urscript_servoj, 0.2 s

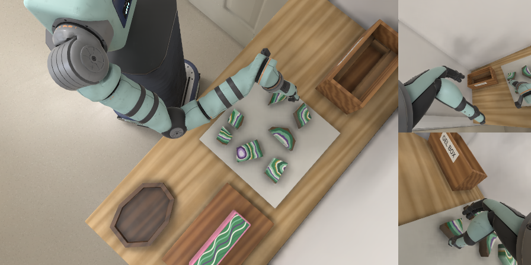R joints 41 18 -34 87 38 -97 78, 554 -102 55, -1 0 -100, 100 -10 -1, 58, tips 13 4 105, 18 75 106, 3 75 105. L joints 132 45 -86 87 128 -100 101, 478 16 499, 0 0 -100, -100 0 0, 81, tips 13 10 103, 18 -89 104, 3 -90 105. Torso joints 325. Base. Camera 356 -422 1041, -4 14 -99, 98 21 -1
servoj([0.7072, 0.3113, -0.5952, 1.5100, 0.6718, -1.6972, 1.3633]) # right
rq_move(70) # right
set_thumb([0.013, 0.004, 0.105]) # right
set_index([0.018, 0.075, 0.106]) # right
set_middle([0.003, 0.075, 0.105]) # right
servoj([2.2979, 0.7860, -1.5021, 1.5127, 2.2318, -1.7448, 1.7577]) # left
rq_move(0) # left
set_thumb([0.013, 0.010, 0.103]) # left
set_index([0.018, -0.089, 0.104]) # left
set_middle([0.003, -0.090, 0.105]) # left
set_torso([0.325])
set_base([0.000, 0.000, 0.0000])

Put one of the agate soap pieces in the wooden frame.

servoj([0.6957, 0.3104, -0.6157, 1.4749, 0.6392, -1.6365, 1.3512]) # right
rq_move(68) # right
set_thumb([0.013, 0.003, 0.105]) # right
set_middle([0.004, 0.075, 0.105]) # right
set_base([0.000, 0.000, 0.0004])
